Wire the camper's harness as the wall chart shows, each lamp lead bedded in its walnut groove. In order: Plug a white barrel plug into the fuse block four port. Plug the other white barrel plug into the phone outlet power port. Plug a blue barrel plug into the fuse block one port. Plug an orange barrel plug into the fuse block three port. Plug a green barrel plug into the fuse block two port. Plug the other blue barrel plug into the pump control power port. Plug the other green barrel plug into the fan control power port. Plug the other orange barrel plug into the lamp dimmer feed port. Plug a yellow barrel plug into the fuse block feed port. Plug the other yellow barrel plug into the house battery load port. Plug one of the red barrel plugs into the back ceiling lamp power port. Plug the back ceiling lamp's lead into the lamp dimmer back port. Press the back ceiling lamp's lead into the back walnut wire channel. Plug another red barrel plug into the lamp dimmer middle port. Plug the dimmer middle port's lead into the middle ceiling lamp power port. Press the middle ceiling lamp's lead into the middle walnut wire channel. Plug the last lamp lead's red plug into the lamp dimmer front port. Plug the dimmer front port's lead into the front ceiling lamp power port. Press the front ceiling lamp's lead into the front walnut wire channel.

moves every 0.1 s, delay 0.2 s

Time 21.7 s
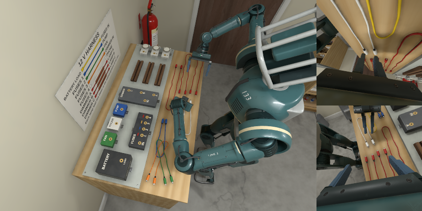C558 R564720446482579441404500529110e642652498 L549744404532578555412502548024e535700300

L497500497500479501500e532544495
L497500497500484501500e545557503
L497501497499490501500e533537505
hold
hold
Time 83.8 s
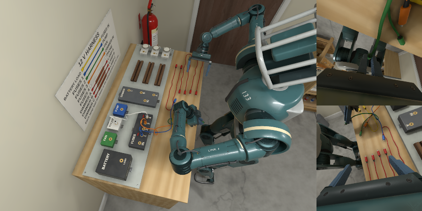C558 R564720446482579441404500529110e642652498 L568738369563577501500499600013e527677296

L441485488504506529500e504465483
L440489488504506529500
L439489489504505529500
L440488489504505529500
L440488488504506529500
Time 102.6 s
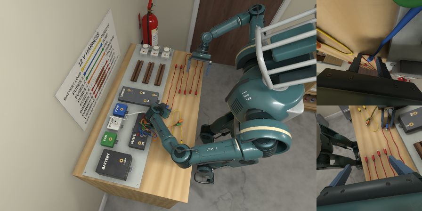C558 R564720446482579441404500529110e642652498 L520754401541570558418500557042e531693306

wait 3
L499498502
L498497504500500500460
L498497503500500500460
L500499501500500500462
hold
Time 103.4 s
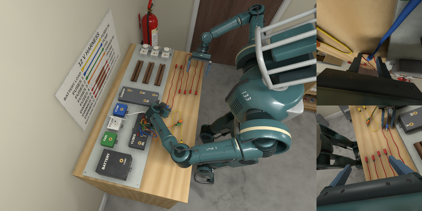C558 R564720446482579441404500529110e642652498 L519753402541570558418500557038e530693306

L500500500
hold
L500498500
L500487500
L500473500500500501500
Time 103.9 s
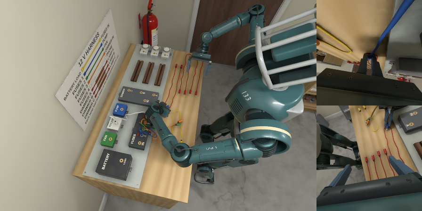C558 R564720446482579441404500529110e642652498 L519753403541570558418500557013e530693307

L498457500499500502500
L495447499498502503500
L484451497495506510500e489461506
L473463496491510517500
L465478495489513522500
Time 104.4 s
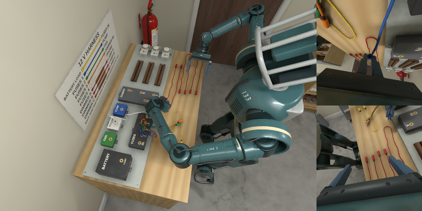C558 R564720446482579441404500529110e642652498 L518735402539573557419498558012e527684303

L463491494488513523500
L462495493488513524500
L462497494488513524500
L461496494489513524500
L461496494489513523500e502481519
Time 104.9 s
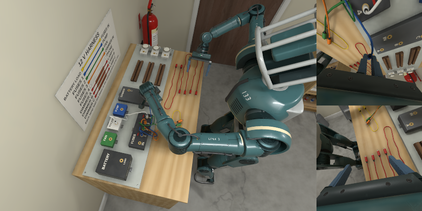C558 R564720446482579441404500529110e642652498 L500724399517593534438483576012e524667314

L460495494488513524500e503482518
L461494495488513524500
L461494496489513524500
L460493496489513524500
L460493495489513524500
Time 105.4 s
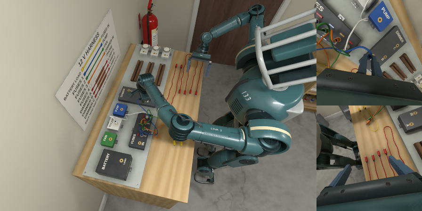C558 R564720446482579441404500529110e642652498 L479722396480597512468481593012e526658324

L461495496489513524500
L461504497489512522500e503503513
L464515498490510519500
L474526499494506512500
L486534499498503505500
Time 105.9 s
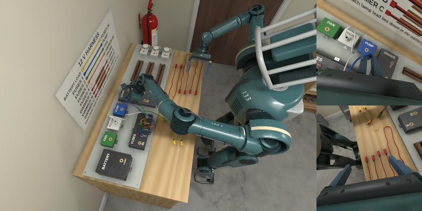C558 R564720446482579441404500529110e642652498 L455721393439579502499497600012e527659332

L493531500
L496522500
L498511500
L500504500
hold
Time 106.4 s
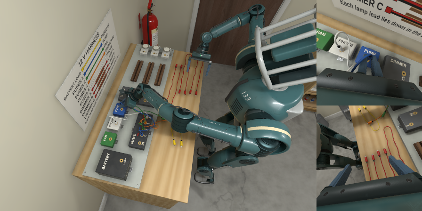C558 R564720446482579441404500529110e642652498 L448734393433574502504500600012e529669336

hold
hold
hold
hold
L500501500
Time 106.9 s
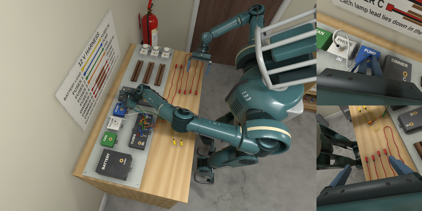C558 R564720446482579441404500529110e642652498 L448735393433574502504500600012e529669336

L500502500500500501500
L500503500500500502500
L500504500500500502500
L499505500500500502500
L500505500500500502500
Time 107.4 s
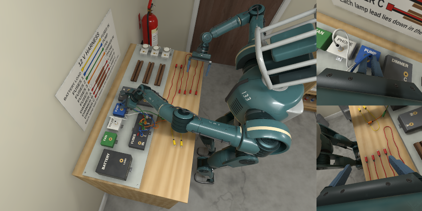C558 R564720446482579441404500529110e642652498 L448736393432573502504500600012e529670336

L500505499500500502500
L500505499500500502500
L500505500
L500505501
L500505500
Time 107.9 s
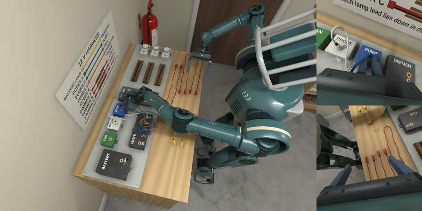C558 R564720446482579441404500529110e642652498 L448739393429571502504500600012e529671336

L500505500
L500500500
hold
hold
hold
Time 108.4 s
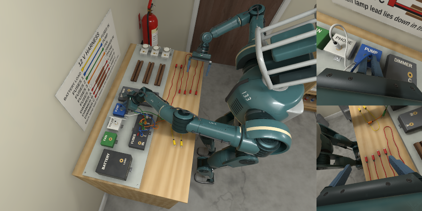C558 R564720446482579441404500529110e642652498 L448740393429571502504500600012e529673336

hold
hold
hold
L500500499
L501500499501499500500
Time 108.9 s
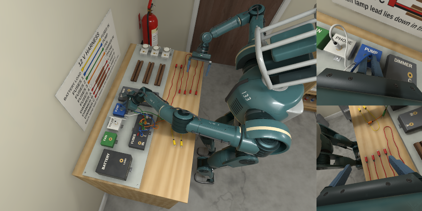C558 R564720446482579441404500529110e642652498 L448740393429571502504500600012e529672336

L501501499
L500503500
L498504500
L497505500
L498507499
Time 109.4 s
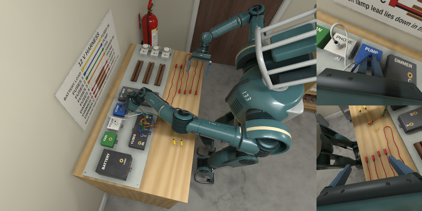C558 R564720446482579441404500529110e642652498 L449740393429571502503500600012e529672336

L499509499
hold
hold
L499506500500500497500
L500504500500501496500
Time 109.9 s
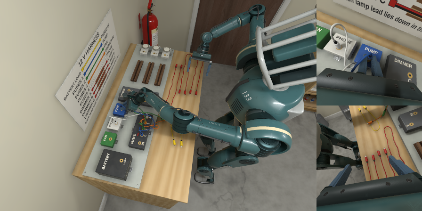C558 R564720446482579441404500529110e642652498 L449740393428570503503499600012e529673336

L499501500499500494500
L499501500499500493500
L499501500500500493500
L499502500500500493500
L500505500500500495500
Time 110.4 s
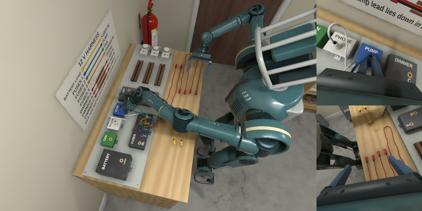C558 R564720446482579441404500529110e642652498 L448740393435576502503500600012e530674338

L501508500500500497500
L500510500499500497500
L500512500499500496500
L500514500
L501516499500501497500
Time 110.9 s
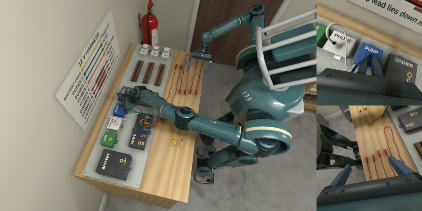C558 R564720446482579441404500529110e642652498 L448741393441580502503500600012e532676342

hold
hold
L500509500500500500500
L500504500500500502500
L500503499
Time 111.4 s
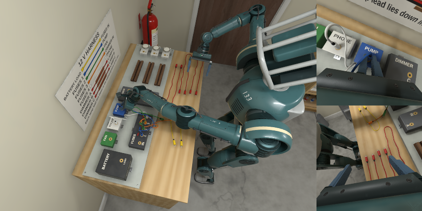C558 R564720446482579441404500529110e642652498 L447741393441581502503500600012e533677344

L501502499
L502502499
L502503500
L502506500
L502509500
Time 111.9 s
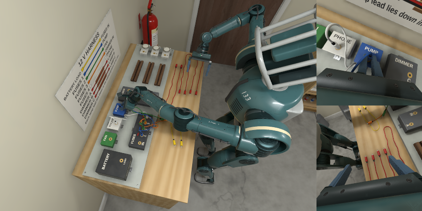C558 R564720446482579441404500529110e642652498 L448741393439579503504500600012e531676340

L501511500
L501514499
L501516499
L501518499
hold
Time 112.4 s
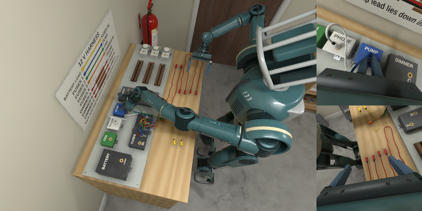C558 R564720446482579441404500529110e642652498 L448741393438578502504500600012e532676341

hold
hold
L501510499500500498500
L500504499500500500500
L500502500
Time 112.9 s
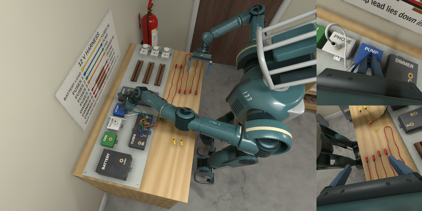C558 R564720446482579441404500529110e642652498 L447741393437578502504500600013e532677341

hold
hold
hold
L500502500501500500508
hold
L501501500500500499500
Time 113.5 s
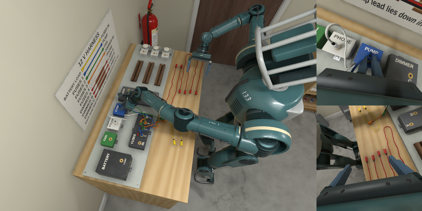C558 R564720446482579441404500529110e642652498 L447741393437578502504500600013e531676340

hold
L502501500500500498508
L503501500
L502501500500500499500
L502501500499500499500
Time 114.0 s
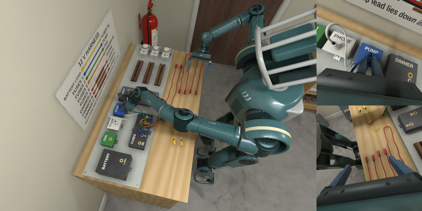C558 R564720446482579441404500529110e642652498 L448741393438579503504499600013e531676339

hold
L501501500500500499500
hold
hold
L500501500500500500490
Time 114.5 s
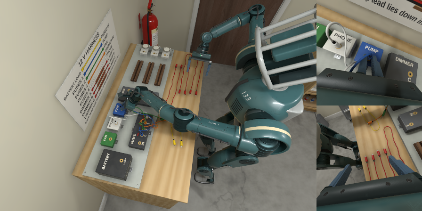C558 R564720446482579441404500529110e642652498 L448741393439579502504500600013e531676339

hold
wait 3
L500502500
L500504500
L500507500
L501510500
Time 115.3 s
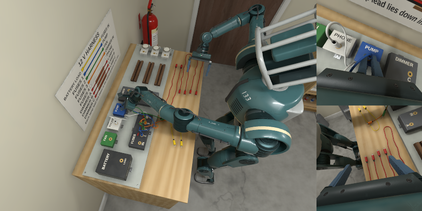C558 R564720446482579441404500529110e642652498 L448741393439579502504500600012e531676339

L501512500
L501514500
L501515500
L501513499
hold
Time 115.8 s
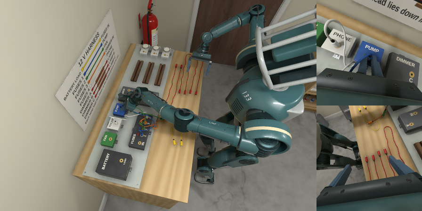C558 R564720446482579441404500529110e642652498 L448743393438579502503500600012e531677340

hold
L501506500e500498503
L501500500
L501499500
hold
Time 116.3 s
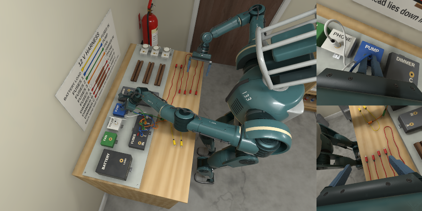C558 R564720446482579441404500529110e642652498 L448743393439579502504500600012e531676340

hold
hold
L501499500500500499513
hold
hold
hold
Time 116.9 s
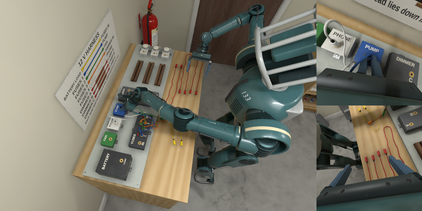C558 R564720446482579441404500529110e642652498 L449743393440580503504499600018e531675340

hold
L500499500
L502496500
L508488499
L515478499
L520463499
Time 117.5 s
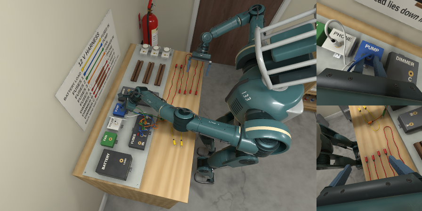C558 R564720446482579441404500529110e642652498 L449742393440580503504499600025e531675339

L523452499
L518444499e497459482
L513443498500499499500e501461488
L519450490500498494500e501467482
L530461482501497488500e501472473
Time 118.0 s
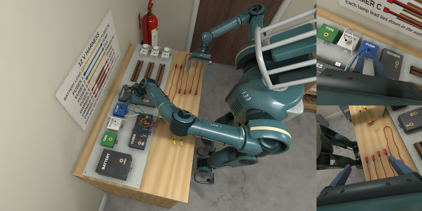C558 R564720446482579441404500529110e642652498 L459720393439580503504499600025e526657327

L541481473502495483500e500482465
L549498466503494480500e499490461
L553508464503493478500e500497458
L554510464503493477500e501503459
L554510464502493477500e503506460
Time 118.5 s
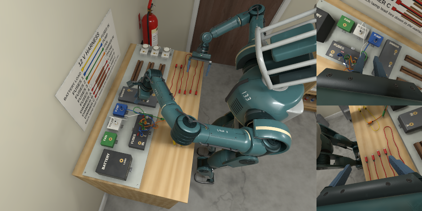C558 R564720446482579441404500529110e642652498 L477704382458591502496496600025e527644311

L554510464502493477500e505507461
L553509465503493477500e507509461
L553508465503493477500e510512458
L554508465503493477500e513513457
L552508467503494478500e515513460
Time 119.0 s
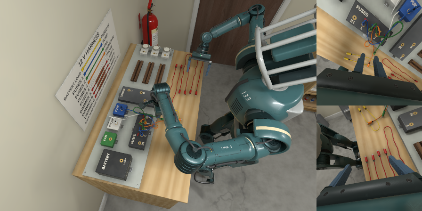C558 R564720446482579441404500529110e642652498 L506709362497600504481495598025e530646288

L543506472502495481500
L530504480501496486500
L516502490501497492500
L506501497500499497500
hold
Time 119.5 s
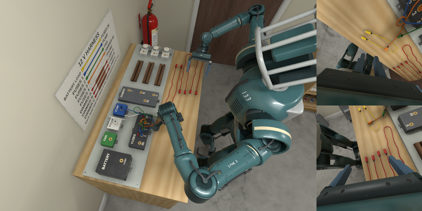C558 R564720446482579441404500529110e642652498 L530712347530595510470499595025e537652270

hold
L491504509
L482509519501500499500
L473514530501499498500
L467518536
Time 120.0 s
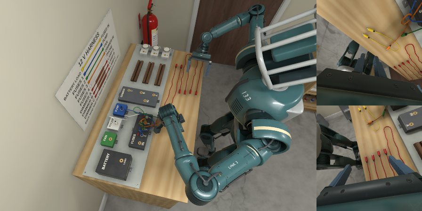C558 R564720446482579441404500529110e642652498 L531713347532594511469500595025e536653270

L465523538500500499500
L466527537501500499500e485514547
L469534534501499499500
L473539529
L480536521
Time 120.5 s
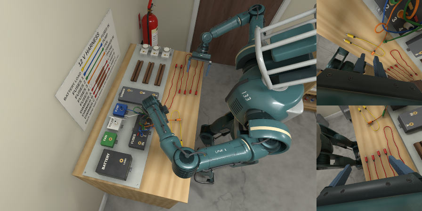C558 R564720446482579441404500529110e642652498 L513724365536593512468500595025e527660292

L486527514
L493515507
hold
hold
hold
